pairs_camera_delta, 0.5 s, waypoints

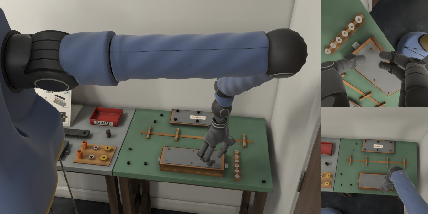R 225 220 1452, -2 83 56, -79 33 -52, 30, tips 0 -32 159, 15 20 160, -15 22 160. Base. Camera 1909, -3 -82 -57

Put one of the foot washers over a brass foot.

position x=+51 y=+16 z=-26 rotation rx=-0.7 ry=+20.1 rz=+16.2 grip=-13 thumb thumb_x=+0 thumb_y=+11 thumb_z=+0 index index_x=+0 index_y=-3 index_z=+0 middle middle_x=+0 middle_y=-5 middle_z=+0 | base forward=+0 left=+0 turn_left=+0.0
